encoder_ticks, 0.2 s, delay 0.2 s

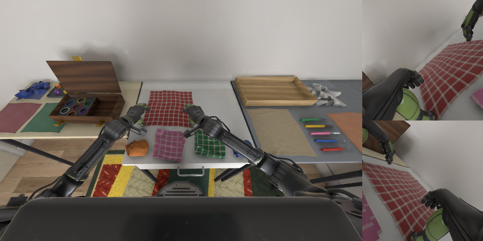R joints 25 29 -52 110 1 -49 43, 498 -40 813, 38 17 -91, 83 38 42, 70, tips 14 4 124, 21 89 125, 4 90 125, -12 90 121, -28 92 108. L joints 6 38 -23 113 14 -42 26, 505 201 813, 41 -11 -91, -87 24 -43, 71, tips 16 -4 124, 21 -89 125, 4 -89 125, -13 -90 122, -27 -90 109. Torso joints 401. Base. Head 0 55. Camera 93 0 1363, 57 0 -82, 0 -100 0
2331,2384,1453,3298,2057,1489,2534,70,14,4,124,21,89,125,4,90,125,-12,90,121,-28,92,108,2115,2476,1782,3336,2202,1574,2348,71,16,-4,124,21,-89,125,4,-89,125,-13,-90,122,-27,-90,109,401,0,0,2048,2047,2674

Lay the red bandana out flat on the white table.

2349,2376,1454,3303,2075,1452,2529,52,15,16,124,21,76,125,4,78,125,-12,77,121,-28,78,109,2136,2479,1780,3344,2218,1539,2351,51,15,-17,124,21,-76,125,4,-77,125,-13,-78,122,-27,-79,109,400,0,0,2048,2045,2674
